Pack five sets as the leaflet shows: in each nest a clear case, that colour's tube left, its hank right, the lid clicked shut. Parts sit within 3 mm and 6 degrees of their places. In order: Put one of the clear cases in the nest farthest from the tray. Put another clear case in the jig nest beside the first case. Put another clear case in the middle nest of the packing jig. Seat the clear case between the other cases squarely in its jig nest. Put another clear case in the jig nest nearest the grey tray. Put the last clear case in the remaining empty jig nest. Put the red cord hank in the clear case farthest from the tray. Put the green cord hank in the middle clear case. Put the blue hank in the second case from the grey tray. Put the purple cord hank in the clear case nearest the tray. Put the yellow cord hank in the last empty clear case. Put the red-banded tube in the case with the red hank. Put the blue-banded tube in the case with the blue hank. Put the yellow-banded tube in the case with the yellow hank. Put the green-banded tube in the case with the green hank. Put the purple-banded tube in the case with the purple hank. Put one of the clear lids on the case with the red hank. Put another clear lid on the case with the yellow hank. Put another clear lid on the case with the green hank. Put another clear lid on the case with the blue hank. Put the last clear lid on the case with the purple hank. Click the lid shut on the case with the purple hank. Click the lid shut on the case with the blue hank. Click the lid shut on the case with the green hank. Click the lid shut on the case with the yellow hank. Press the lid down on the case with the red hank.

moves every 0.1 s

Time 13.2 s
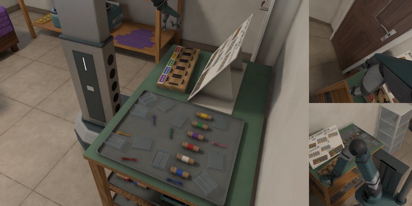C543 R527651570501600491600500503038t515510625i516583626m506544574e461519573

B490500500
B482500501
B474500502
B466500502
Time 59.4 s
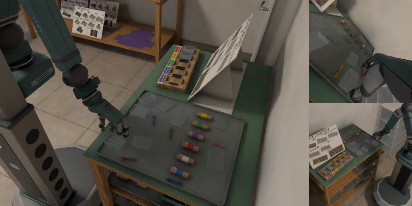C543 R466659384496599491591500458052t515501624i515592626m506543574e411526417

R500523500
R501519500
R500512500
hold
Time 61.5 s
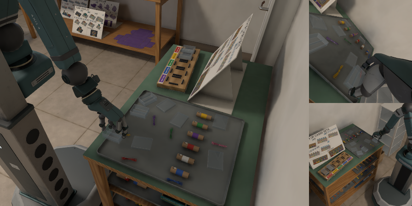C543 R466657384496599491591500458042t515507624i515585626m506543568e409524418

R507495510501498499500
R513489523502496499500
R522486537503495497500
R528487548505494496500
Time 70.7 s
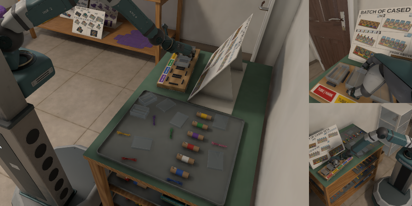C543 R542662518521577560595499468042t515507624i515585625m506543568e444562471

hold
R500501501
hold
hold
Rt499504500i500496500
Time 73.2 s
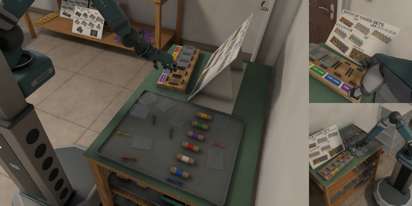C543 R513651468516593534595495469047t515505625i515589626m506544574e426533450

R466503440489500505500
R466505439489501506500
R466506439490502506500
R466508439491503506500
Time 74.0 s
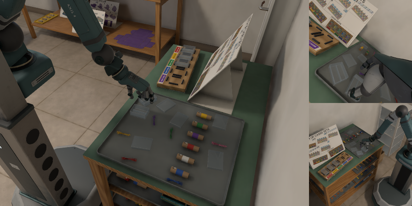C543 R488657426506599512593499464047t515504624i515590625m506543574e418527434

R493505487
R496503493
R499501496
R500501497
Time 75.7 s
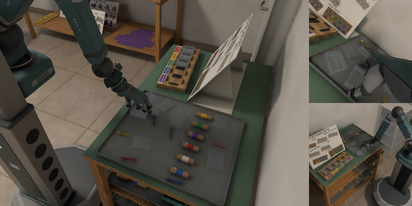C543 R486667421504599511593500463046t515505624i515589625m506543574e426533430

Rt500504500i500496500
Rt499500500i500499500
Rt500504500i500496500m500500499
Rm500500497
R500499500t500505500i500495500
R500495500m500500497
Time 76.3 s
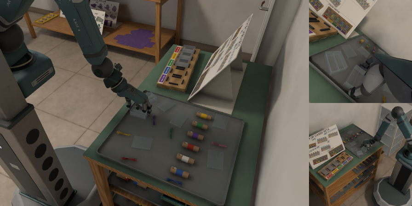C543 R486668421504599511593500463042t515507624i515586625m506543572e426533430

R500490500i500495500m500500497
R500483500m500500497
R500479500
R500479500
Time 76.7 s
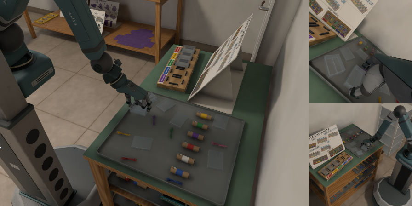C543 R486662421505599511593500463042t515507624i515586625m506544568e421529431

R500484500
R500491500
hold
hold
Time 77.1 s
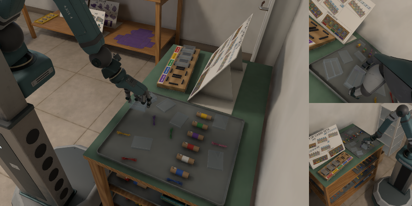C543 R486657421504599511593500463042t515507624i515586625m506543568e417526432

hold
R507492508501499500500
R515484518502497499500
R525481531503497498500
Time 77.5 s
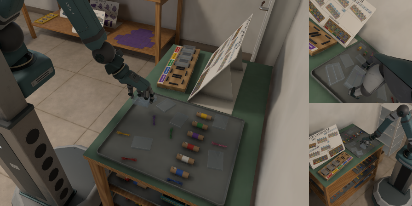C543 R490653426505599512594500465042t515507624i515586625m506543568e416525434

R534483541505497497500
R540488548507498497500
R543493552509499497500
R544498554509500497500
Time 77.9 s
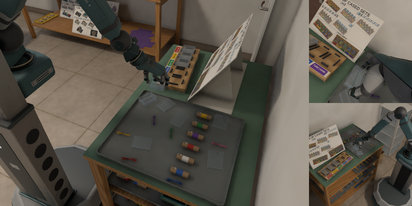C543 R506649445508597522594500467042t515507624i515586625m506543568e420527440

R544502554509500497500
R540507550509500497500
R534510544507500497500
R523511531505500498500
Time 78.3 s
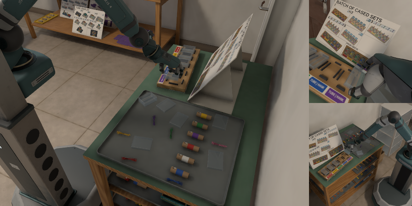C543 R522652464511594532594500467042t515507624i515586625m506543568e430535448

R514509518
R507506509501500499500
R504503505
R501502503
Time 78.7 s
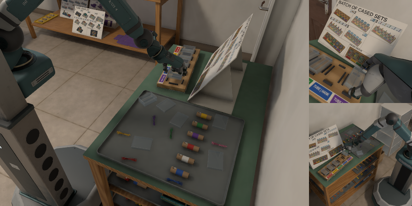C543 R525654468511593534595500467042t515507624i515586625m506543568e433539450

hold
hold
R500500500500500500500
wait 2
R500506500
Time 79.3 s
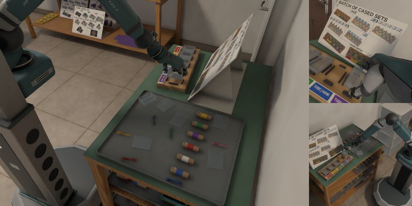C543 R525654468512593534595500467042t515507624i515586625m506543568e433539450

R500513500
R500516500
R499514500
R500510500
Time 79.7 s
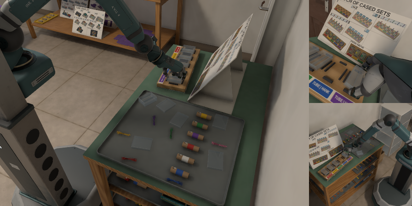C543 R525660468511593534595500467042t515507624i515586625m506543568e436542450

R500507501
R501505503501500499500
R501504503
hold
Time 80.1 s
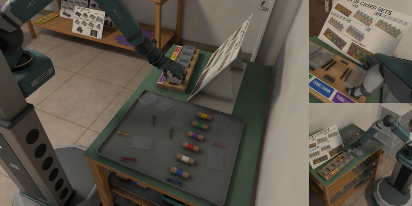C543 R525662469512593535595500467042t515507624i515586625m506543568e437544451

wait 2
Rt500502500i500498500
Rt500499500i500499500
Rt500498500i500502500
Rt500497500i500503500
Ri500503500
Ri500503500m500500501
Rm500500503
Ri500501500m500500505
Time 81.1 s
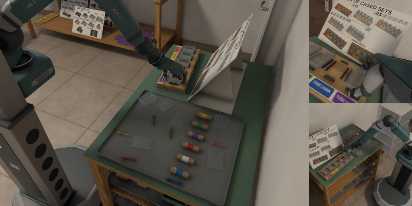C543 R525662469512593535595500467048t515504624i515590625m506543570e437544451

R500494500
R499483500m500500503
R494476496497497500500
R486476489490491498500
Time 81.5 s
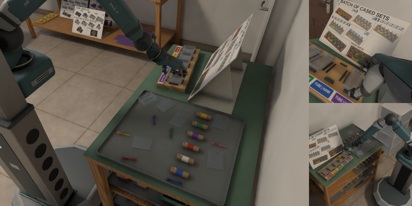C543 R524655468512594532595498470048t515504624i515590625m506543574e434540450

R480483483485485497500t500497500i500502500
R478489483482482496500
R479494484481481496500i500502500
R479497484480481497500
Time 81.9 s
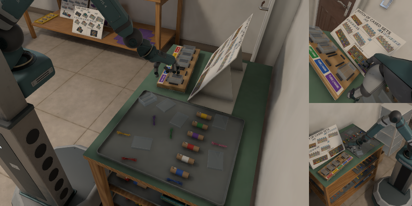C543 R515651460512599510599488497051t515501624i515592625m506543574e427533448

R480498484480481497500
R480500485480481497500
R480501486479481497500
R479503485479481497500
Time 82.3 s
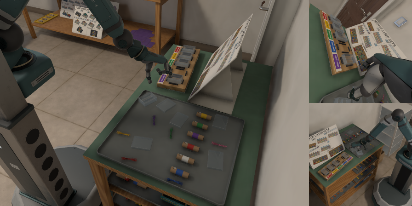C543 R507651453518597485595487527052t515501624i515593625m506543574e423530446

R479504484479481496500
R478507483479482497500
R479509484480483497500
R480511484482485498500
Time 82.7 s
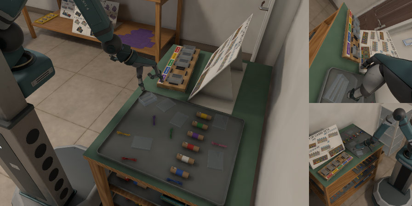C543 R498654446529589464585494553052t515501624i515593625m506543574e421528445

R483512487486489499500
R488512490491494499500
R493509493
R496506496498499500500
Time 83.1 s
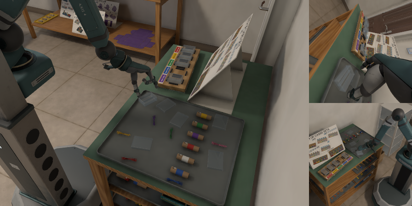C543 R494658442533584457580499560052t515501624i515593625m506543574e423530444

R498503498
R499502499
hold
hold
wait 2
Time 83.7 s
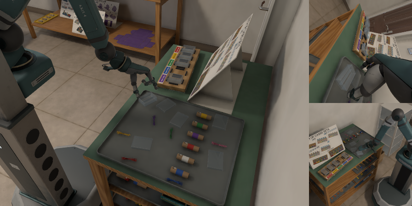C543 R494659441533584456580500560052t515501624i515593625m506543574e424530444

R501509499
R501519499
R501523500
R500519500
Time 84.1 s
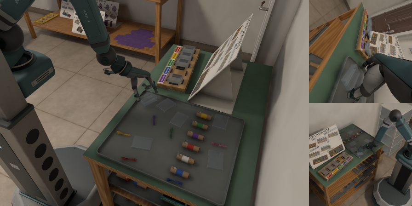C543 R494665441533584456580500560052t515501624i515593625m506543574e429534444

R499511500
hold
hold
Rt500506500i500494500
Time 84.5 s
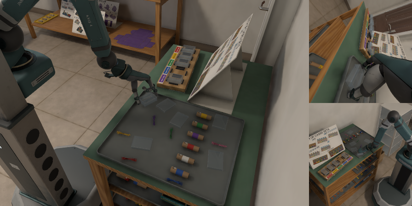C543 R494667441533583456580500560051t515501624i515592625m506543574e431537444

Rt500502500i500498500
Rt500505500i500495500m500500498
Rt500505500i500495500m500500501
Rm500500501
Rt500499500i500499500
Rt500503500i500496500m500500499
Rt500504500m500500497
Rt500505500i500495500
